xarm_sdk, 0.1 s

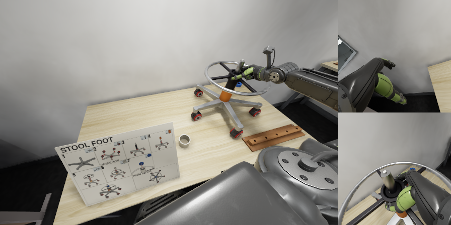R 464 -625 297, 69 34 -64, 46 -89 1, 68, tips 15 8 125, 23 93 127, 5 90 125, -10 43 56, -22 42 51. L 478 356 462, 41 9 -91, -89 -18 -42, 96, tips 15 8 124, 24 -102 125, 7 -102 125, -10 -40 66, -22 -39 60. Base. Head -25 48. Camera 92 -35 631, 61 -28 -74, -42 -91 0
right.set_servo_cartesian([463.5, -624.6, 296.5, 179.0, -50.3, 27.9])
right.set_gripper_position(605)
right.move_thumb(15.1, 7.9, 124.8)
right.move_index(22.9, 92.5, 127.4)
right.move_middle(5.5, 90.1, 125.2)
right.move_ring(-10.4, 43.2, 56.1)
right.move_little(-22.0, 41.7, 50.6)
left.set_servo_cartesian([477.9, 355.6, 462.4, -155.2, 0.0, -78.3])
left.set_gripper_position(846)
left.move_thumb(15.2, 8.4, 124.1)
left.move_index(23.6, -102.3, 125.3)
left.move_middle(6.7, -101.9, 125.4)
left.move_ring(-9.8, -40.0, 65.9)
left.move_little(-21.6, -38.7, 59.9)
base.move(0.0, 0.0, 0.0)
head.move(-25.0, 48.0)

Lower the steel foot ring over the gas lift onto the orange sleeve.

right.set_servo_cartesian([463.1, -624.0, 252.8, 179.0, -50.2, 27.8])
right.set_gripper_position(471)
right.move_thumb(18.9, 42.8, 118.7)
right.move_index(23.2, 84.3, 128.5)
right.move_middle(5.6, 67.3, 121.2)
right.move_ring(-10.7, 42.7, 55.7)
right.move_little(-21.6, 41.7, 50.5)
left.set_servo_cartesian([478.1, 355.4, 462.3, -155.2, 0.0, -78.3])
left.set_gripper_position(845)
left.move_thumb(15.2, 8.4, 124.6)
left.move_index(23.7, -102.6, 125.9)
left.move_middle(6.6, -102.1, 125.4)
left.move_ring(-9.9, -39.9, 65.8)
left.move_little(-21.2, -39.2, 59.5)
head.move(-24.9, 47.9)
